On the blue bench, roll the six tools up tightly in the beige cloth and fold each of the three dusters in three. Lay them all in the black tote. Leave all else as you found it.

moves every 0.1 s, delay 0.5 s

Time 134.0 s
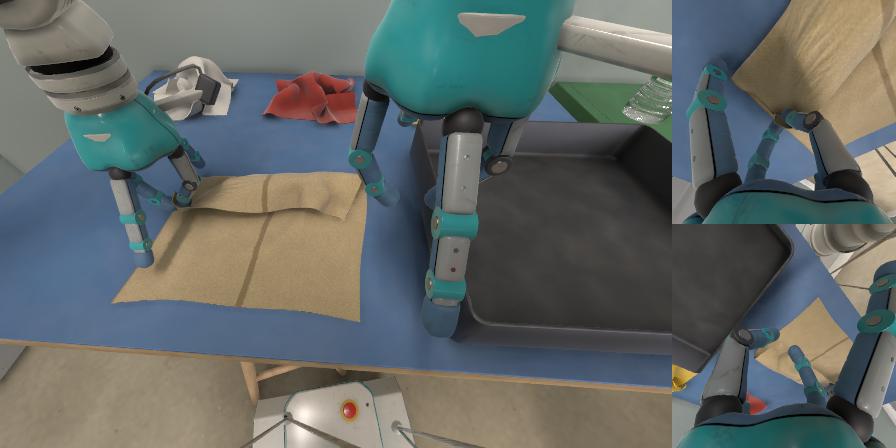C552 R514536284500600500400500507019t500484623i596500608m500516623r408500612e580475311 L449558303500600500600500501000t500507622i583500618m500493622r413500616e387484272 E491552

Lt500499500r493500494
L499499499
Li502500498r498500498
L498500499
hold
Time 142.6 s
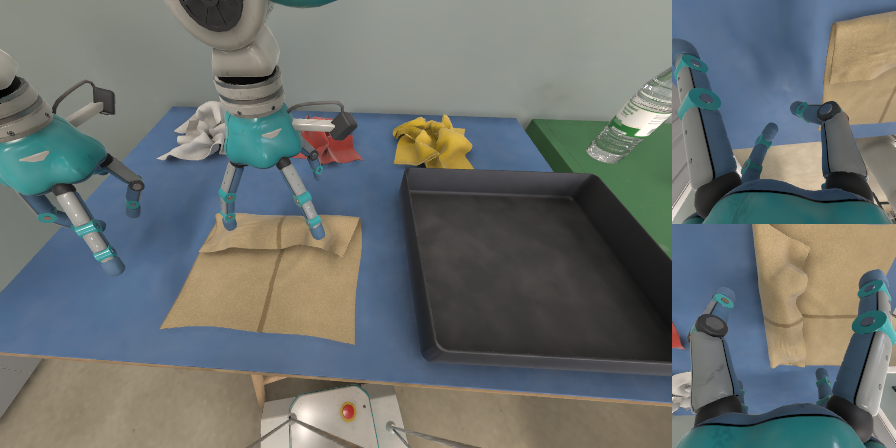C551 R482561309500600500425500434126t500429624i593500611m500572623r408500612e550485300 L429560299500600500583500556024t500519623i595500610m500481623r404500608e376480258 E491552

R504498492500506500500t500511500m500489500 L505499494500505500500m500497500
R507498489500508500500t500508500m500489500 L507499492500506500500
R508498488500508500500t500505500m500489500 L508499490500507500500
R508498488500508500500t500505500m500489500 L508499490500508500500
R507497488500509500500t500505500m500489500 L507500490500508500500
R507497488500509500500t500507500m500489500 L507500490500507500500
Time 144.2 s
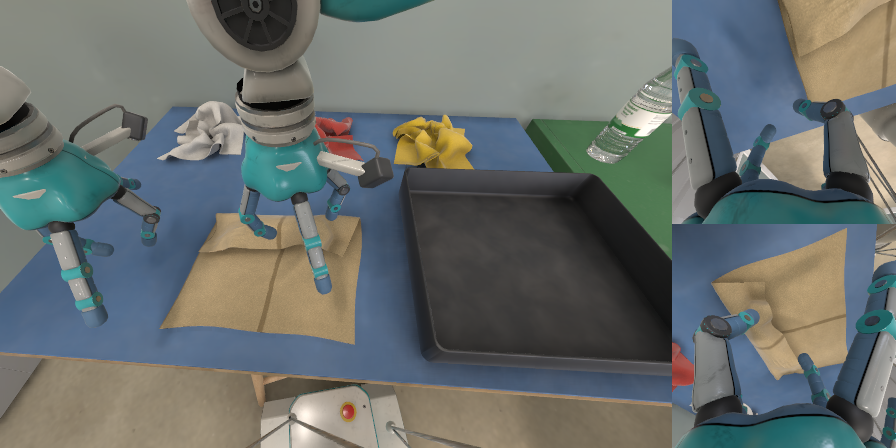C551 R491560295499600500406499466057t500459624i596500609m500530624r404500609e560487302 L438561288500600500596500528031t500523623i595500610m500477623r404500608e378482259 E491552

R507501483500508500500t500504499i499500501m500495498r501500500 L508500491500508500500
R507502482500508500500t500509498i497500502m500490496r503500502 L507500491500508500500
R506502482501507500500t500501500i500500499m500499500r499500499 L506499492500507500500
R506503481500507500500t500499501m500505502r499500500 L505499494500507500500
R506503481500507500500 L504500494500507500500
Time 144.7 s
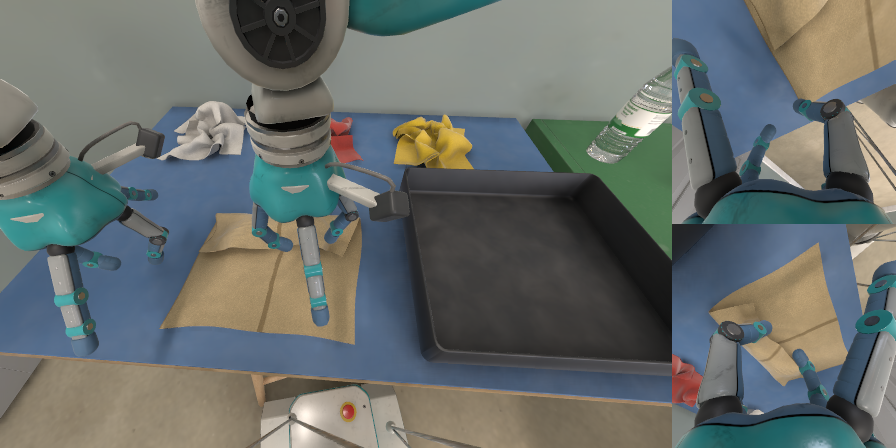C551 R494560288500600500402500482034t500474622i596500608m500521622r404500609e563489301 L442562283500600500599500514031t500523623i595500610m500477623r404500608e379483260 E491552

R506503482500507500500i502500499r499500499 L504501493501507500500
R505503482500508500500 L506503492501505499500
R505503483500508500500i500500501 L507506489500502499500
R504505485500506500500i499500501r497500497 L507509488
R503507486500504500500r497500497 L506511489
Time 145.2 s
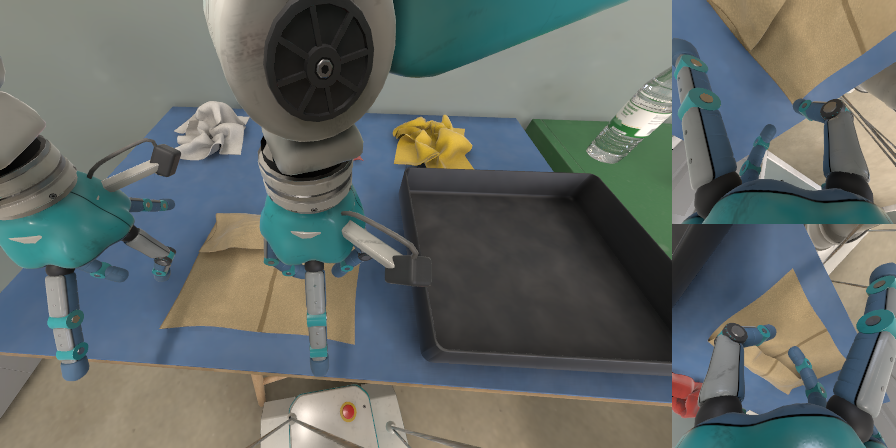C551 R498562278500600500400500496028t500478622i595500609m500519622r404500609e564493300 L446562279500600500600500499031t500523623i595500610m500477623r404500608e381484262 E491552

R502510490500503500500 L504511491
R501512494i501500499r497500497e498505496 L503511492
R501511496 L502508494
R501509498 L501506495
R500505498 L501504497
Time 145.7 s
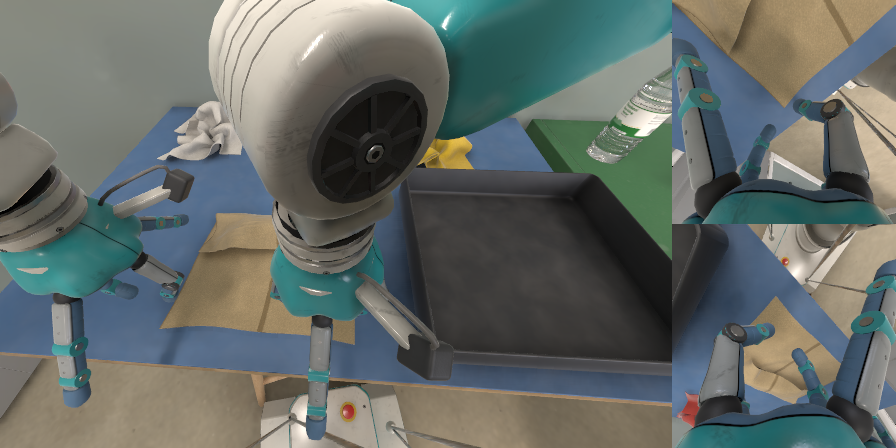C551 R500565269499600500400499509032t500477623i596500609m500522623r406500611e565499297 L449566274501600500600499493031t500523623i595500610m500477623r404500608e382488261 E491552

R500501499
hold
hold
R500499500
R500501500 L500501500500499500500
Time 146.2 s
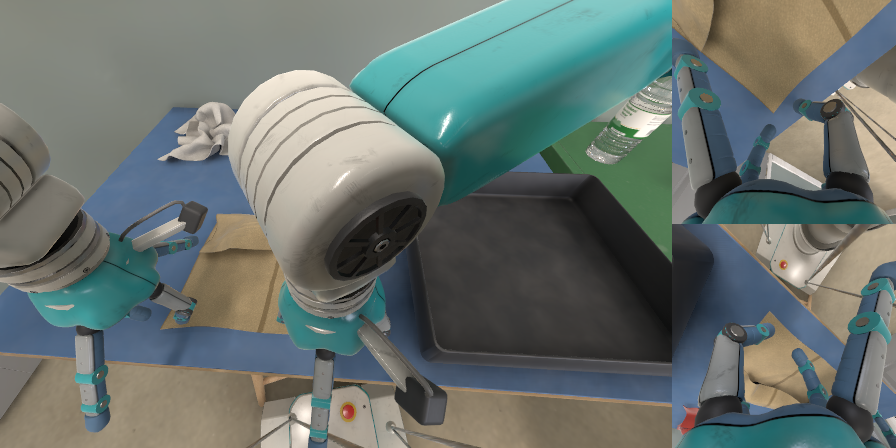C551 R501572266499600500401499511032t500477623i595500610m500522623r407500611e564502296 L450572271501600500600499493031t500523623i595500610m500477623r404500608e384492260 E491552

R500504501500501500500 L501503501500497500500
R500507502500502500500 L502506502500495500500
R500509503500503500500 L502508503500494500500
R500510504500503500500 L502509503500494500500
R500510503500502500500 L502509503500495500500
R500509502 L501508502500497500500
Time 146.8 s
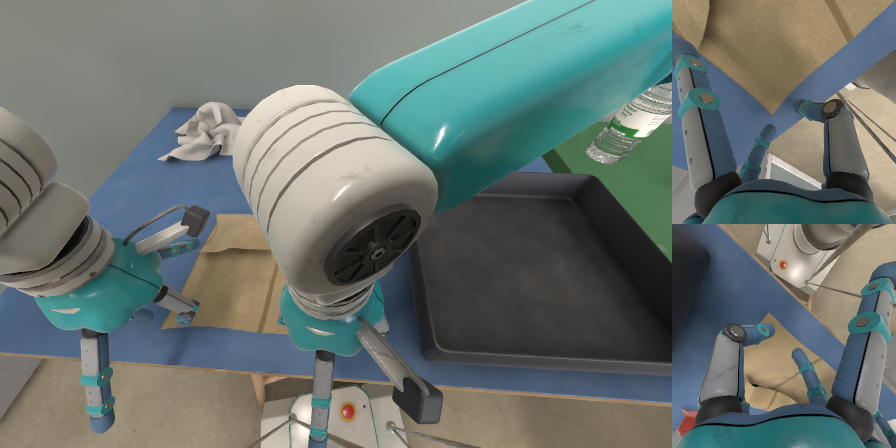C551 R501573267500600500401500512032t500477623i595500610m500522623r407500611e564502295 L450573272500600500600500496031t500523623i595500610m500477623r404500608e384493260 E491552

R500508500 L501507500
R500506499 L500506499
R500504499 L500504499
hold
hold
